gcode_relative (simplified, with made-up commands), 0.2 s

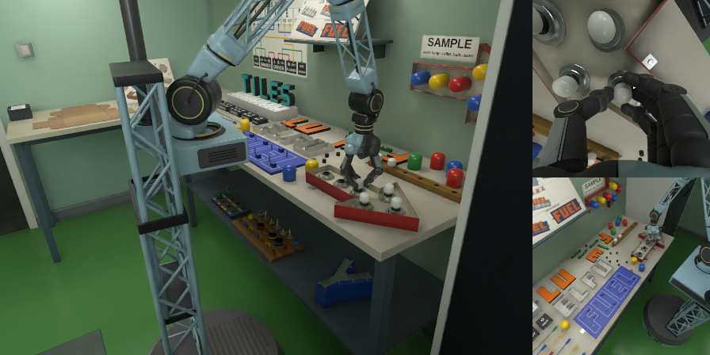R 567 -131 77, 0 1 -100, -72 69 0, 25, tips 0 -23 175, 30 11 174, 0 26 178, -30 11 174. Camera -162 -1074 630, 34 84 -42, 92 -39 -4

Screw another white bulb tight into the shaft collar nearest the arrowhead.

G91 G1 X0.5 Y-0.1 Z-0.1 A-0.4 B-0.1 C-22.4 S10.8
